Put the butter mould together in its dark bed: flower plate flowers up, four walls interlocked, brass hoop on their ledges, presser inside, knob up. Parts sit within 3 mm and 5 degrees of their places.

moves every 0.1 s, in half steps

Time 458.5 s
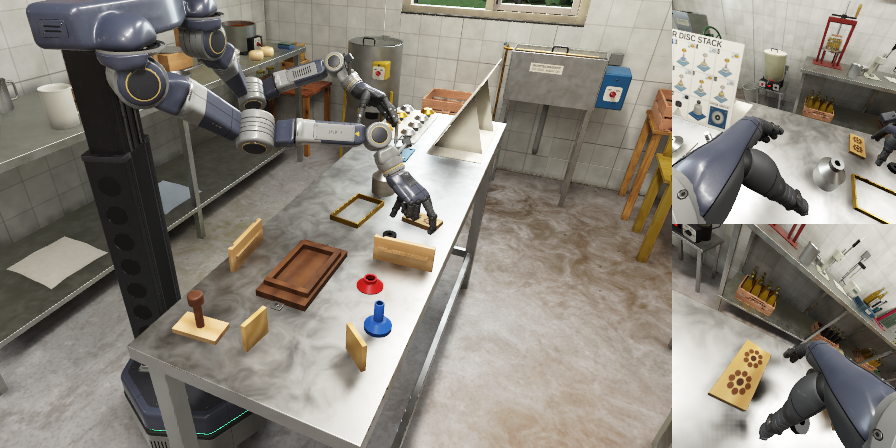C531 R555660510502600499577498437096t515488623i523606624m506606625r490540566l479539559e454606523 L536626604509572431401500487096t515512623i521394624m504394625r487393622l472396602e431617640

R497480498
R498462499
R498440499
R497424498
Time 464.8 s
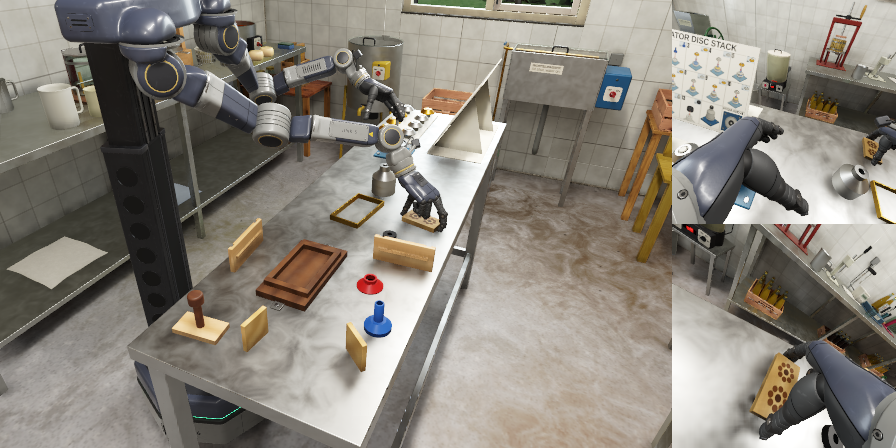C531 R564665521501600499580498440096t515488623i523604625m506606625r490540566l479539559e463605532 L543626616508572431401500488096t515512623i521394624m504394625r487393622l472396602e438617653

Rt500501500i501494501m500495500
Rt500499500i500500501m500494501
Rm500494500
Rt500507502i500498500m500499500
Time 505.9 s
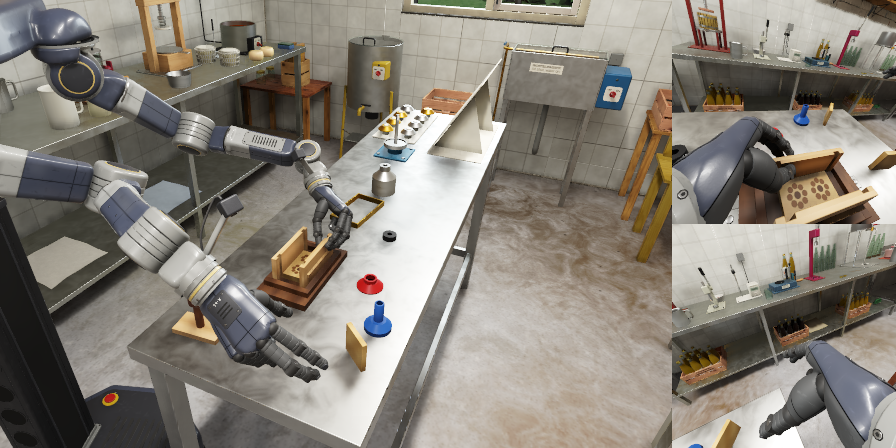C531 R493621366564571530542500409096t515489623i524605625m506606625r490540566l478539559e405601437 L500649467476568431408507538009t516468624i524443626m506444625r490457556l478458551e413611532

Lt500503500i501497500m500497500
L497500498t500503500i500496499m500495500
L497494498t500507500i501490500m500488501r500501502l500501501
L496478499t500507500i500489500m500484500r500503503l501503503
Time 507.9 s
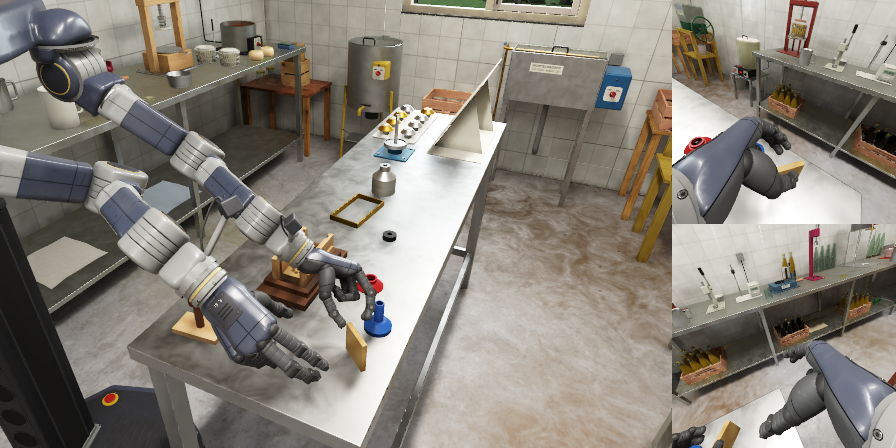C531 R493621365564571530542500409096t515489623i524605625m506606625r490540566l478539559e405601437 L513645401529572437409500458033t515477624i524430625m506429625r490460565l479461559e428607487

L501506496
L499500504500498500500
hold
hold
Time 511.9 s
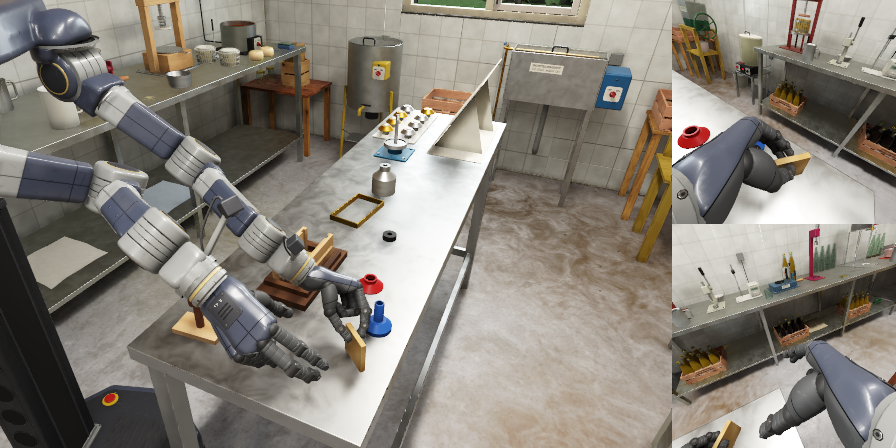C531 R493621366564571530542500409096t515489623i524605625m506606625r490540566l478539559e405601437 L514653402530572437410500457008t515467624i524444626m507444625r490460565l479461559e426609483

Lt500496499i499503499m500503499
Lt501490497i499506498m499505498r500500497l501500498
Lt501486496i499507497m499506497
Ll501500497
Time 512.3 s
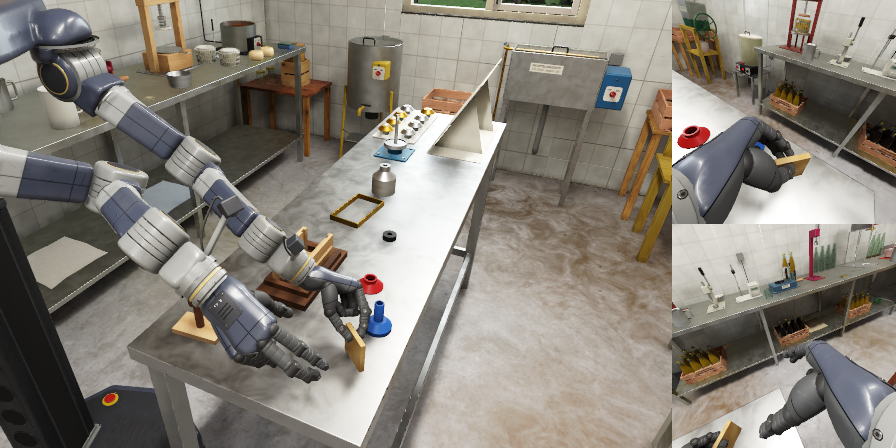C531 R493621366564571530542500409096t515489623i524605625m506606625r490540566l478539559e405601437 L514653402530572437410500457006t515466624i524445625m506445625r490460563l479461558e426609483

L497486501i499507498m500506497r500500497l501500497
L497468501
L497446501r500500497l500500498
L497426501499500502500r500500497l500500498e516480513
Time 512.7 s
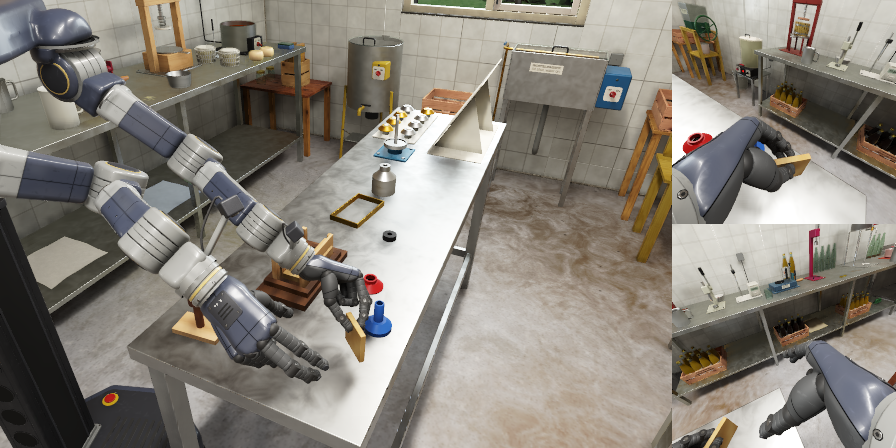C531 R493621366564571530542500409096t515489623i524605625m506606625r490540566l478539559e405601437 L514645402530572437410500457005t515466624i524446625m507445625r491460560l479461555e427608485

L497414501e520474513
L497410501r499499498l500499498e521472509
L497422501
L499442502
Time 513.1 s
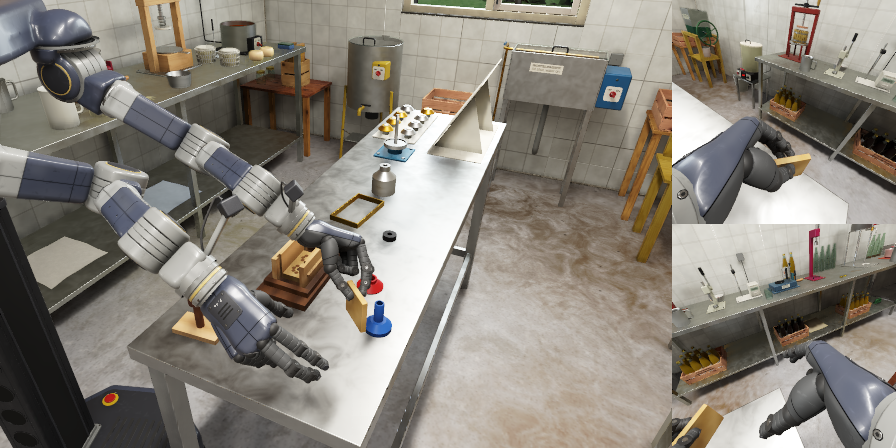C531 R493621366564571530542500409096t515489623i524605625m506606625r490540566l478539559e405602437 L514628402530572437410500457005t515466624i524446625m507445625r490459558l479460553e431603487

L497468501r500499499l500499499
L497488501
hold
Lt502487496r500499499l500499499
hold
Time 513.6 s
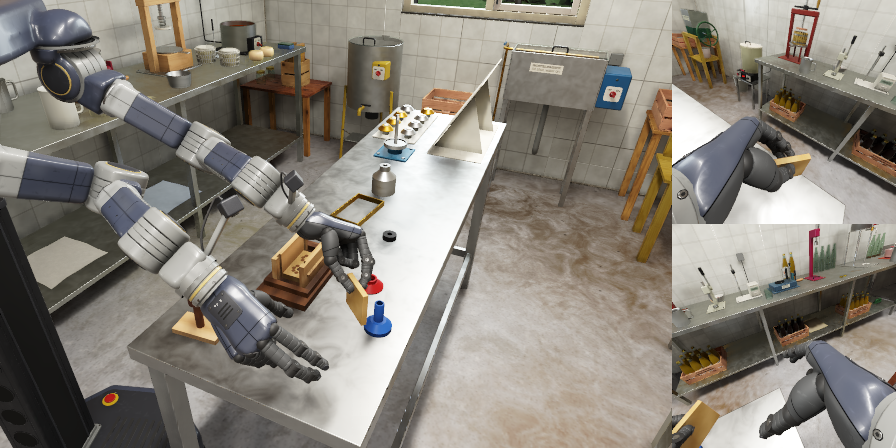C531 R493621366564571530542500409096t515489623i524605625m506606625r490540566l478539559e405602437 L514625402530572437410499457005t515466624i524446625m507445625r490458557l478459551e431602487

B499503497
L497498501 B496512491
B492524482
B488535474
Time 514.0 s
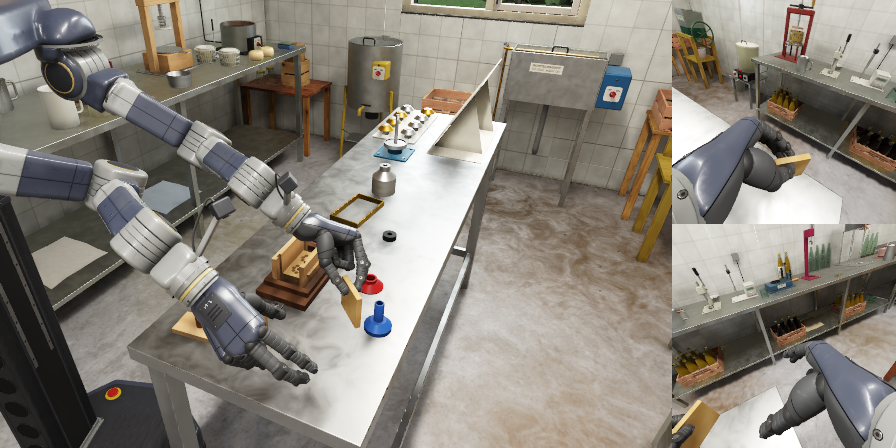C531 R490622365564571528540500408096t515489623i524605625m506606625r490540566l478539559e403602440 L512626401528572437409500460005t515466624i524446625m507445625r490458556l478458551e431602490

L494494513498500499500 B485545467
L496496509 B484553461
B483558457
B482560455
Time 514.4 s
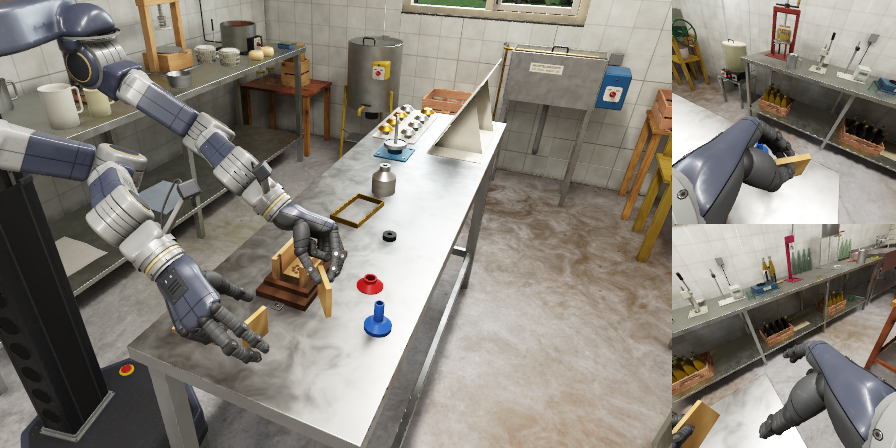C531 R475621373567571520529500404096t515489623i524605625m506606625r490540566l478539559e397602456 L501625406521572433405500470005t515466624i524446625m507445625r490458556l478458551e431602503

B481560454
B482559456
B483554459
B485547465
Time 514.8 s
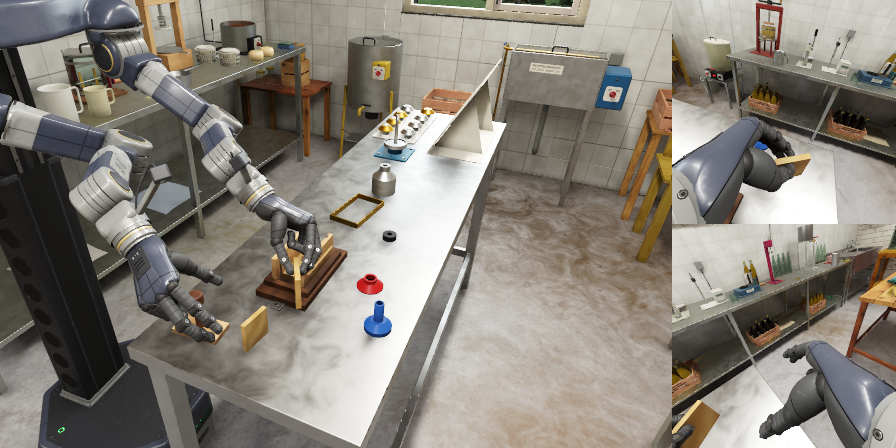C531 R457621384570571510515500401096t515489623i524605625m506606625r490540566l478539559e393602475 L488625412510572431401500485005t515466624i524446625m507445625r490458556l478458551e433602516

B488538471
B491528479
B495517487
hold
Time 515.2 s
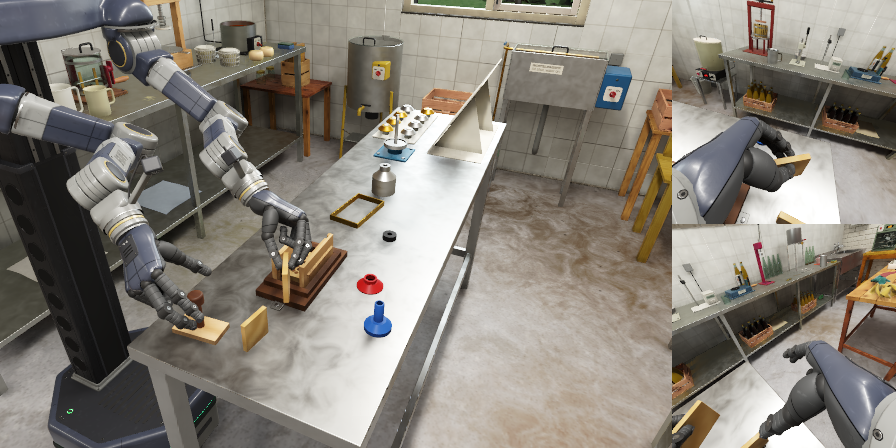C531 R452621389570571506509500400096t515489623i524605625m506606625r490540566l478539559e393602485 L484625416506572431400500490005t515466624i524446625m507445625r490458556l478458551e435602523

hold
hold
hold
hold
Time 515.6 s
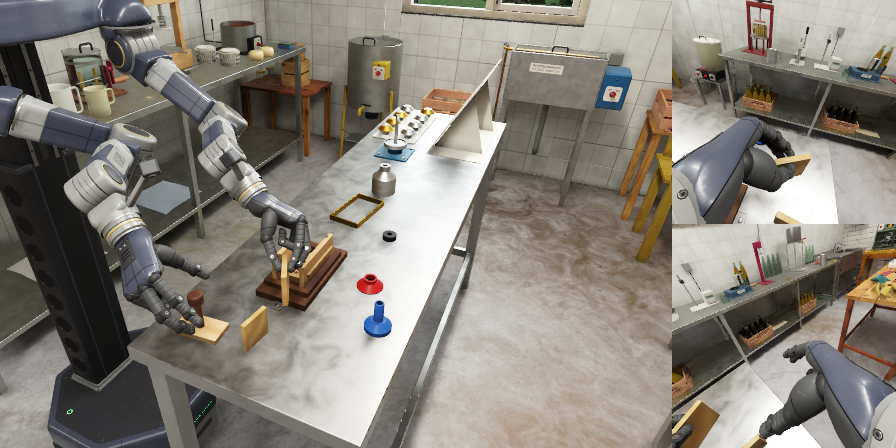C531 R452622387570571506509500400096t515489623i524605625m506606625r490540566l478539559e393602485 L484625414507572431400500490005t515466624i524446625m507445625r490458556l478458551e435602523

hold
hold
hold
hold
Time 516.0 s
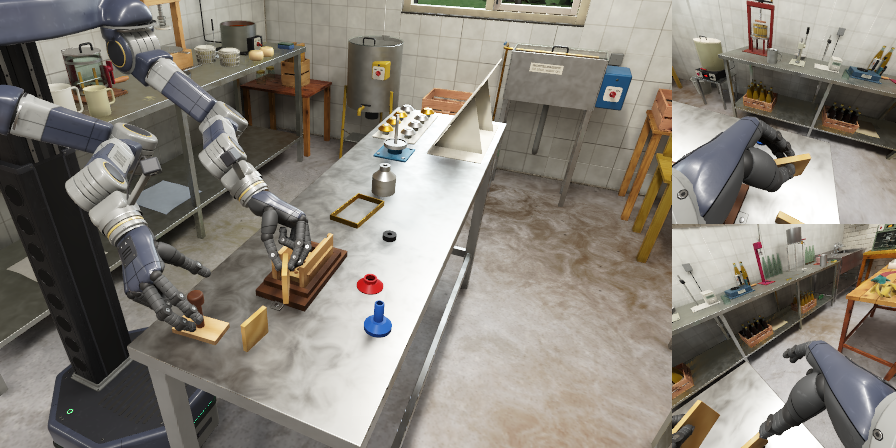C531 R452621388570571506509500400096t515489623i524605625m506606625r490540566l478539559e393602485 L484625415507572431400500490005t515466624i524446625m507445625r490458556l478458551e435602523

Li498507497m499505498r500499499
L498498506500498500500
L500498522500490500500
L500498540500480500500
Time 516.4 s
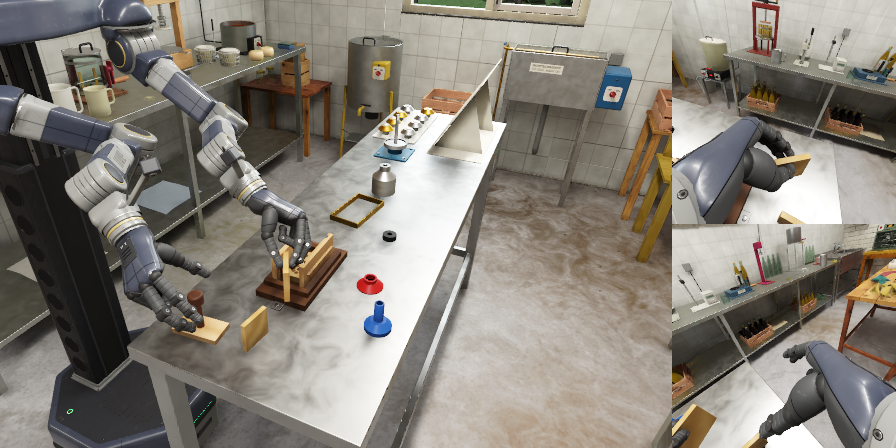C531 R452621388570571506509500400096t515489623i524605625m506606625r490540566l478539559e393602485 L484625418510572431401500485005t515466624i524446625m506445625r490457555l478458551e435602524

L501498556500472500500
L504500567501466498500
L503500572501464498500
L505500573500464500500e497514519
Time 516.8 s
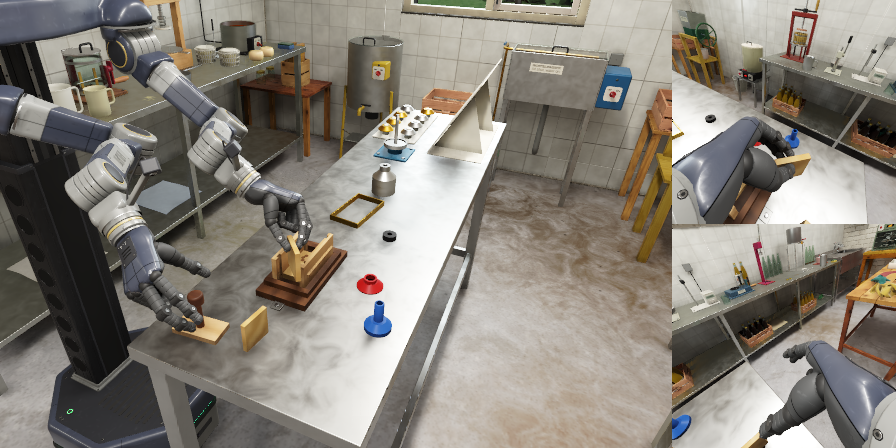C531 R452621388570571506509500400096t515489623i524605625m506606625r490540566l478539559e393602485 L485625430525572435407500464005t515466624i524446625m506445625r490457555l478458551e433607529

L505500573500462500500e497512515
L505502573501462498500e495512511
L503504572501462498500e494512508
L505502573501462498500
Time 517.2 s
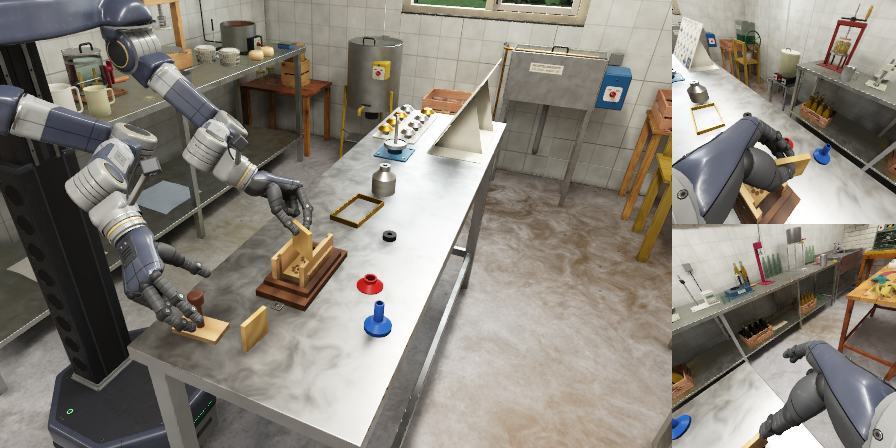C531 R452621388570571506509500400096t515489623i524605625m506606625r490540566l478539559e393602485 L488626448545572446423501437005t515466624i524446625m506445625r490457555l478458551e432610532

L505502573500462500500
L506502571502462501500
L504506570503462499500
L505508568501462498500e498504506
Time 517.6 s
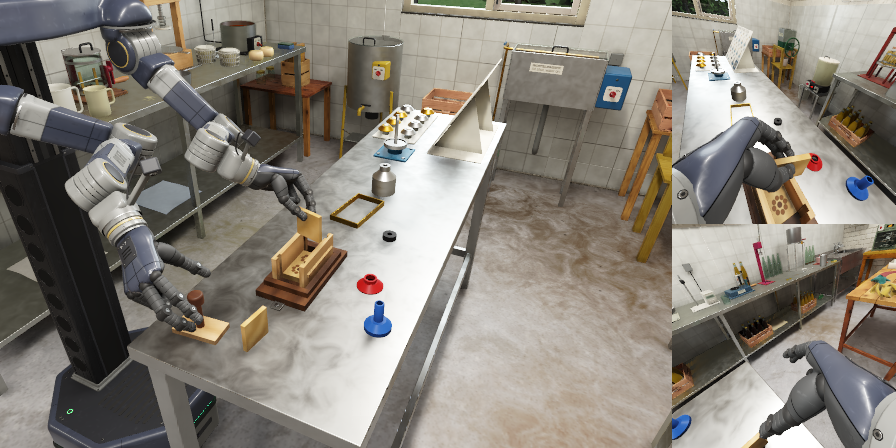C531 R452621388570571506509500400096t515489623i524605625m506606625r490540566l478539559e393602485 L490627464558572462444501417005t515466624i524446625m506445625r490457555l478458551e431613534

L505510565500464500500
L505512558502468501500
L502516540502478501500
L500516522500488500500
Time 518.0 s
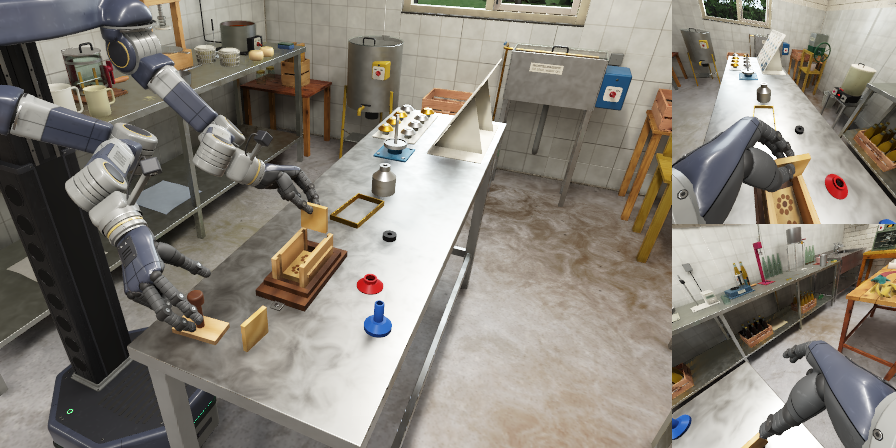C531 R452621388570571506509500400096t515489623i524605625m506606625r490540566l478539559e393602485 L491630475564572474461501408005t515466624i524446625m506445625r490457555l478458551e430614535

L500510512501494498500
L500504507
hold
hold
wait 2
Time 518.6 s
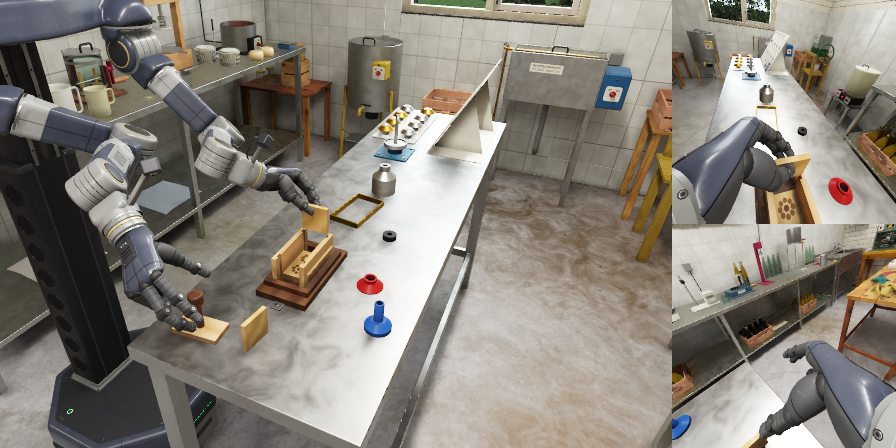C531 R452621388570571506509500400096t515489623i524605625m506606625r490540566l478539559e393602485 L491631477565572476463502407005t515466624i524446625m506445625r490457555l478458551e429615536

hold
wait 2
L496504499497500501500
L496508499496502499500
L496510499
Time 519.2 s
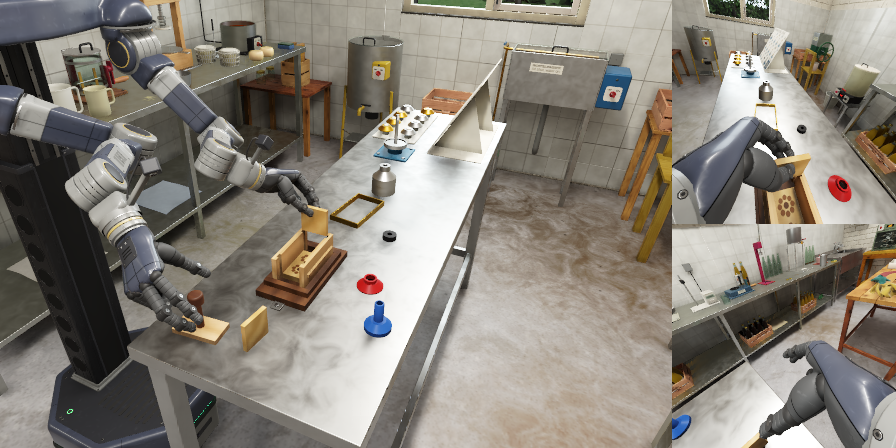C531 R452621388570571506509500400096t515489623i524605625m506606625r490540566l478539559e393602485 L491633476565571474462500407005t515466624i524446625m506445625r490457555l478458551e429616536

L497510501
L497508501
L497506501
hold
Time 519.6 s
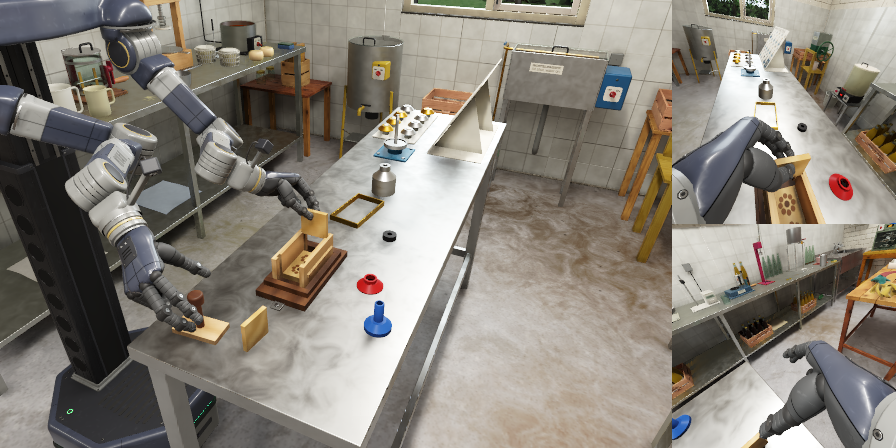C531 R452621388570571506509500400096t515489623i524605625m506606625r490540566l478539559e393602485 L491635476565571474462500408005t515466624i524446625m506445625r490457555l478458551e428617537

hold
hold
L499514502
L499530502
L497538501
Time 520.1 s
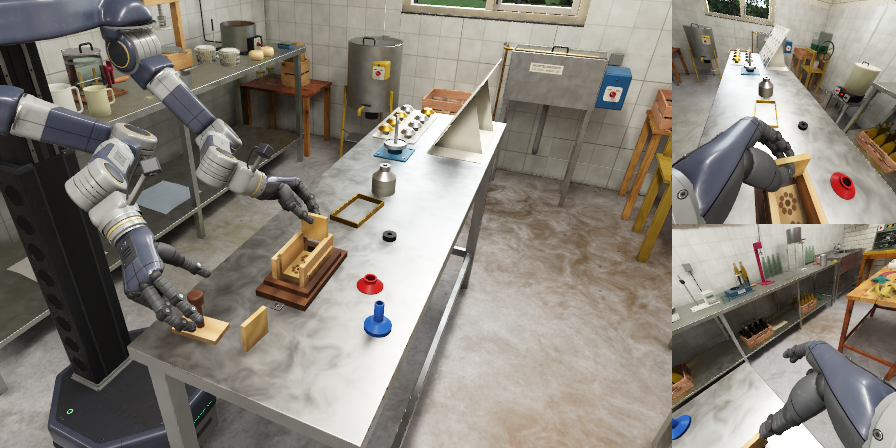C531 R452621388570571506509500400096t515489623i524605625m506606625r490540566l478539559e393602485 L491638476565571474462500407005t515466624i524446625m506445625r490457555l478458551e427618537

L497540501
L497540501e496504502
L497538501
L499528502
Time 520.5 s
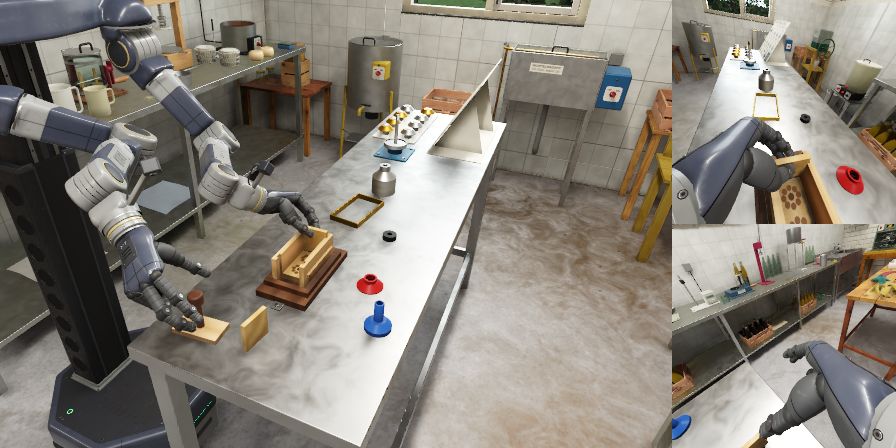C531 R452621388570571506509500400096t515489623i524605625m506606625r490540566l478539559e393602485 L491647476565571474462500407005t515466624i524446625m506445625r490457555l478458551e425620537

L499520502
hold
L497500501
hold
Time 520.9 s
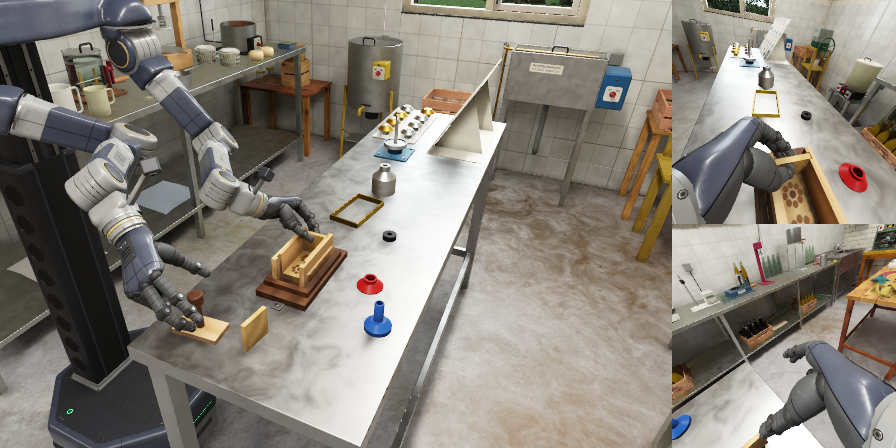C531 R452621388570571506509500400096t515489623i524605625m506606625r490540566l478539559e393602485 L491649476565571473462500408005t515466624i524446625m506445625r490457555l478458551e425620537

hold
R503498507500492500500t500512501i500489501m500491500 L499502502t500493498i499504498m500502499
R508500513500482500500t500516501i500486501m500488500 Lt499500500i500501500m500501500
R514502519500472500500i500487500m500488500 Lt500502500i500499500m500498500
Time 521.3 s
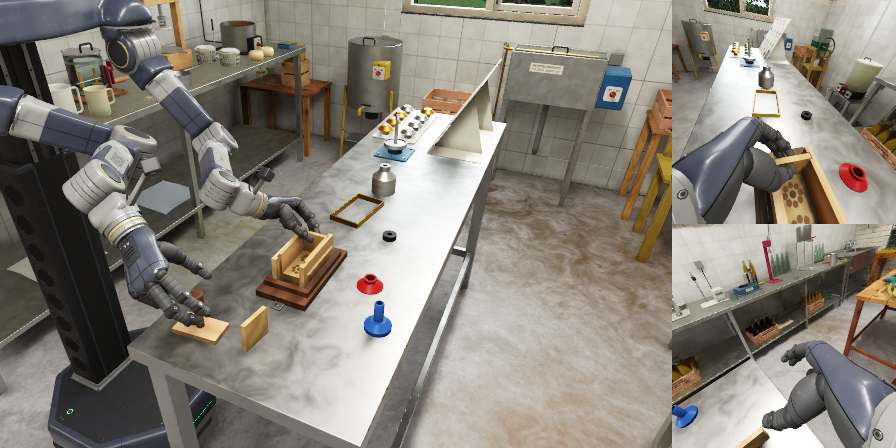C531 R453621390569571513518500402078t515501624i524593626m506596625r490540566l478539559e393603483 L491650476565571473462500408007t515467624i524445625m506444625r490457555l478458551e425620537

R517502521500466500500t500512500i500490500m500488500 L497500501t500503500i500497500m500497500
R520504525500462500500t499514500i500489500m500488500 Lt500503500i500496500m500496500
R520504525500462500500t500514500i500488500m500488500 L497492501t500506500i500490500m500492500r500501502l500501501
R518508527500462500500t500512500i500489500m500488500 L499474502m500493500r500502506l501503503
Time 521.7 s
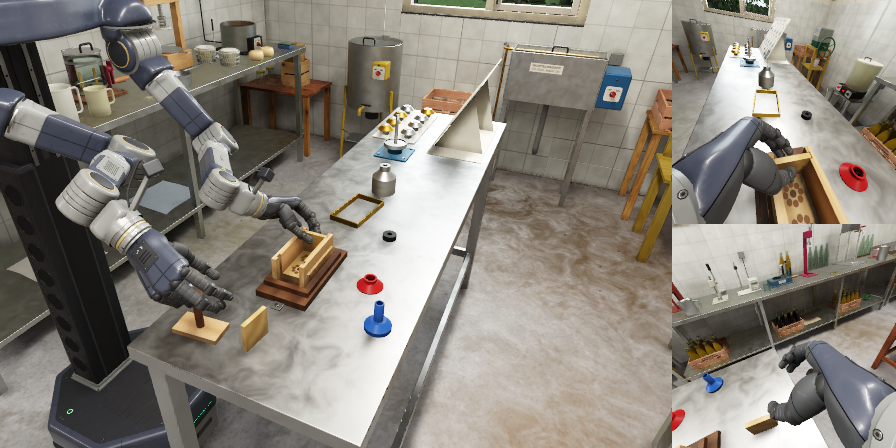C531 R458623396563572531545500411049t515516624i524579626m506582625r490540566l478539559e393605477 L491649476565571474462500408019t515472624i524438625m506438625r490458557l478459551e424620537

R520510528500462500500t500509500i500489500m500488500e510500463 L501454503t500503500r500501504l500501504
R521516526500462500500t500502500i500495500m500495500e510498463 L503440509501506503500t500499500m500497500r500503504l500501503
R521520526500462500500t500502500i500496500m500495500e508498462 L507434519501514506500r500501505l500499504
R520528528500462500500t500502499i500497499m500498499 L515444532504524508500l501501504
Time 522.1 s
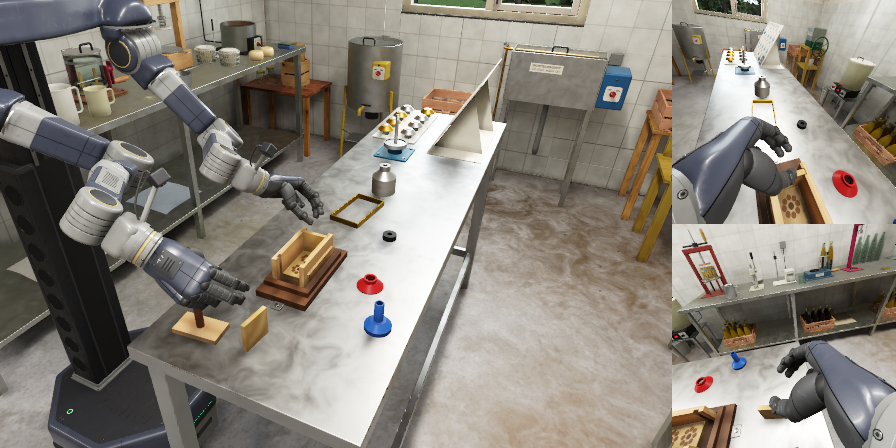C531 R463627402551572548569500427035t515522624i524571626m506573625r490540566l478539559e395606469 L492636479561573469455500411023t515472624i524434625m506434625r490460563l478460556e427618540

R520538528500462500500t501510498i499493499m500494499r500500498l501501498 L520458539508532510500l501501504
R520558525500466500500t500502500i500498500m500499500r500500499l501500500 L521470545509536511500r500500502
R516570520500470500500t500508498i499496499m500496499r500500498l500500499 L522478546508536510500e505500565
R508564513500482500500t499496501i500503501m500501501r500500501l500500501 L524482544508536510500
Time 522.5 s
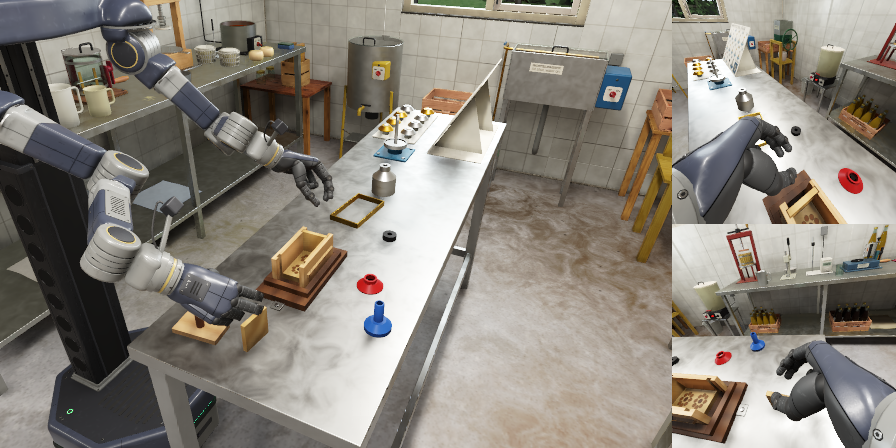C531 R466640407537572559585500447024t515529623i523566625m506569624r490540565l479539558e394608461 L497631488545580460433500426023t515472624i524434625m506434625r490460566l479461559e428619554

R502548504498494499500 L522484543509536511500
R499526502 L520486542511536509500
R497508501500500500500 L520488542512536508500
L522488543513536506500
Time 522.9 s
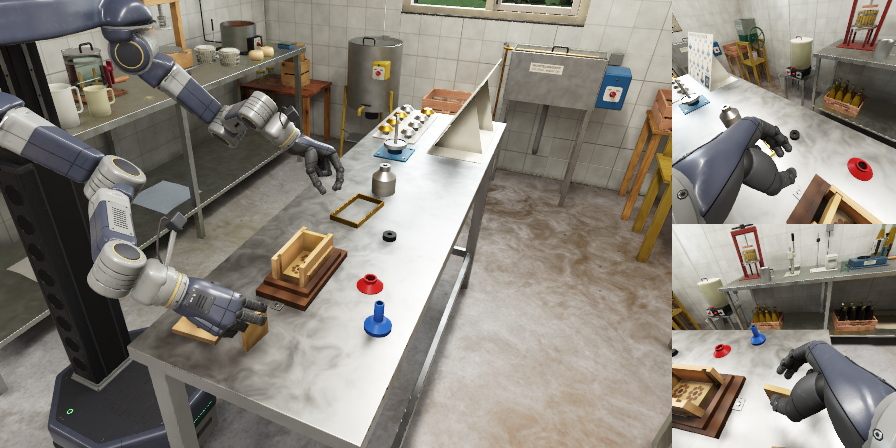C531 R467645408536572559585500448031t515524624i523570626m506570625r490540566l479539559e393610460 L501628496529585457417500444023t515472624i524434625m506434625r490460566l479461559e428618565

L523490541513536506500e506480545
L521492540513534506500e509476544
L520492542514534504500
L521492540514536504500
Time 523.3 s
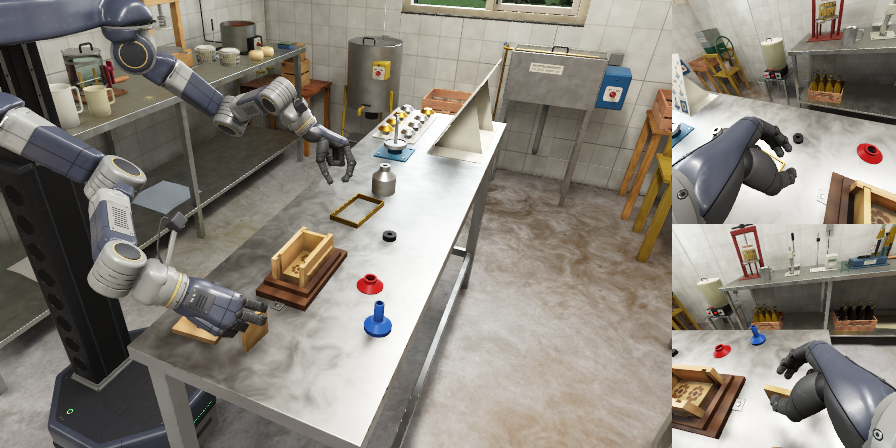C531 R467645408536572559585500448031t515524624i523570626m506570626r490540566l479539559e393610459 L506627506513591461404501471023t515472624i524434625m506434625r490460566l479461559e429614575

L521492540514536504500
L520494539513536502500
L520494539514536500500
L520494539514536500500
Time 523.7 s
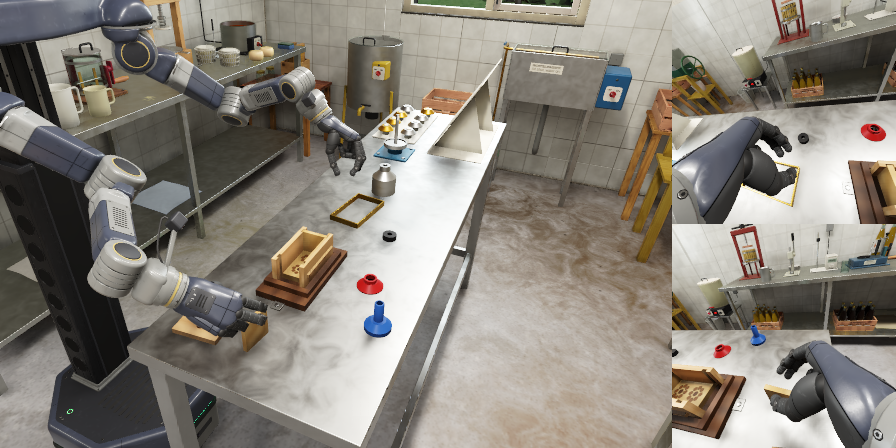C531 R467645408536572559585500448031t515524624i523570626m506570625r490540566l479539559e393610459 L511626515501595469400501498023t515472624i524434625m506434625r490460566l479461559e431609581

L520494539513536499500
L520496539514536497500
L517498540515536495500e511470519
L517496540515536495500
